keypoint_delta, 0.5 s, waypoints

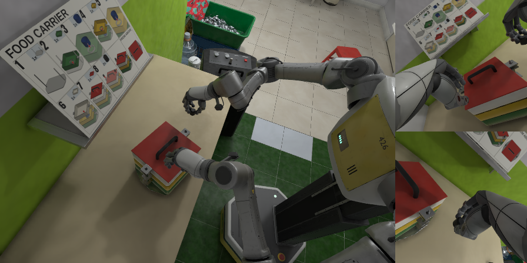R 87 780 615, 0 100 2, -94 0 33, 16, tips 16 33 134, 26 65 136, 6 66 135, -11 59 132. L 37 744 342, -26 95 15, 82 30 -48, 29, tips 15 -28 134, 25 -73 135, 7 -73 136, -11 -74 131. Base. Camera 1817, 11 83 54, 99 -14 0

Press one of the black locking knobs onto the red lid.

R475504425489500503515500493t501514496i498490496m501496499 L500500500496499502504501498t500499500i500500500m500500500r500500500 B500500500
